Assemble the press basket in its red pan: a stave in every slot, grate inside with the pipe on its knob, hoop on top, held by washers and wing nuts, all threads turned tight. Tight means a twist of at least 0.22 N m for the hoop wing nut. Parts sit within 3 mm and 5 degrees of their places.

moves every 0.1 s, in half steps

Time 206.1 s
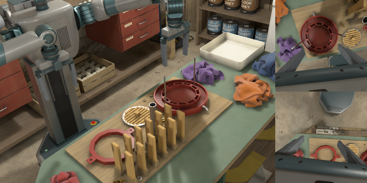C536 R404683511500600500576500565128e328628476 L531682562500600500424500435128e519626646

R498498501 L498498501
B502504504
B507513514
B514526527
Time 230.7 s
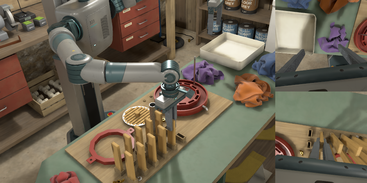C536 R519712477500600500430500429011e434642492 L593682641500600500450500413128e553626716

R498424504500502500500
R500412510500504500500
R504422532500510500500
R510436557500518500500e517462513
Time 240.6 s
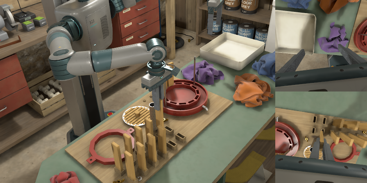C536 R508695492500600501429501429011e422635488 L593681641500600500450500413128e553626716

R547442587498510501500
R557456607498514501500e573466535
R562468618500518500500
R560474622500518500500
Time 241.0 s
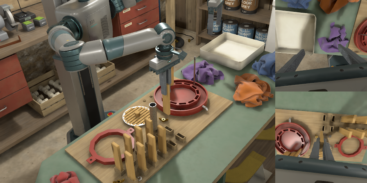C536 R517688509500600500424500435011e432629493 L593682641500600500450500413128e553626716

R556476626502518499500
R547478627502518499500
R534478629502518499500
R510480627500518500500
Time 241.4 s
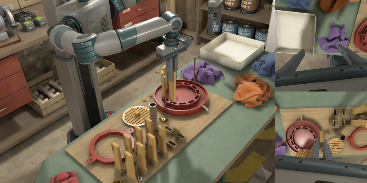C536 R525685529500600500418500443011e443626500 L593682641500600500450500413128e553626716

R483482622500518500500
R464496606500514500500
R454514586
R459532563e502506499
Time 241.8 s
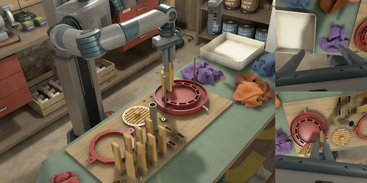C536 R520685546500600499414500449011e447623503 L593682641500600500450500413128e553626716

R471546539
R484544519
hold
hold
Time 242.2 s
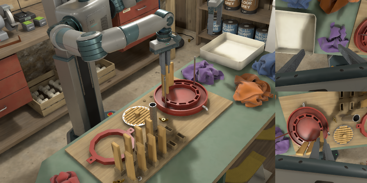C536 R518691549500600500414500450011e447625502 L593682641500600500450500413128e553626716

hold
hold
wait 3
R496500498
hold
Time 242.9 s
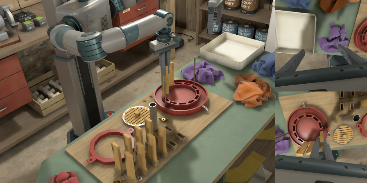C536 R518691549500600500414500449011e447625502 L593682641500600500450500413128e553626716

hold
hold
hold
R500518500
R500538500
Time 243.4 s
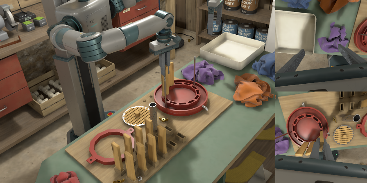C536 R518693549500600500414500449011e447626502 L593682641500600500450500413128e553626716

R498552501
R498552501
R498542501
R497532500
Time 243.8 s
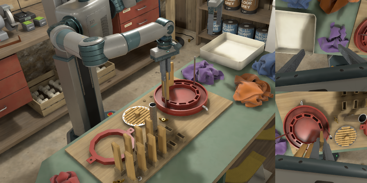C536 R518701549500600500414500449011e448630501 L593682641500600500450500413128e553626716

R496530501
R497530500
R497530500
R498526501
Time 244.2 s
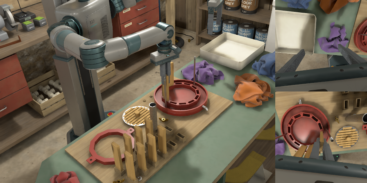C536 R518706549500600500414500449011e448633501 L593682641500600500450500413128e553626716

hold
R497508500
hold
hold
R497502500500500500523
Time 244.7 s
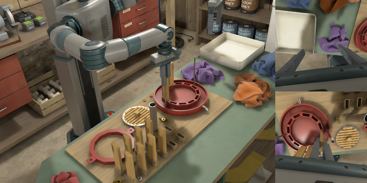C536 R518707549500600500414500449011e448634501 L593682641500600500450500413128e553626716

hold
hold
hold
R497486500
